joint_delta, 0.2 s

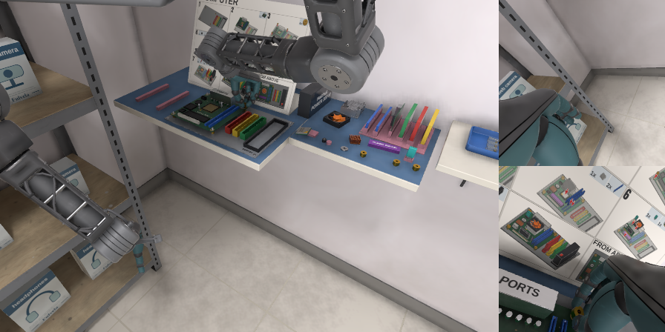R joints 23 24 -64 93 -5 -90 100, 460 -126 913, 0 -1 -100, 77 -64 0, 4, tips 13 36 123, 24 58 125, 5 53 123, -10 42 57. L joints -9 7 -83 45 -47 -63 145, 74 111 632, -1 0 -100, -88 -48 1, 96, tips 15 12 123, 21 -106 124, 4 -106 125, -13 -107 122. Torso joints 576. Camera -371 -267 1364, 76 11 -64, 15 -99 0

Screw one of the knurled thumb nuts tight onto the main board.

R508544480531514576425501t499498500i500502500m500502500r500500501
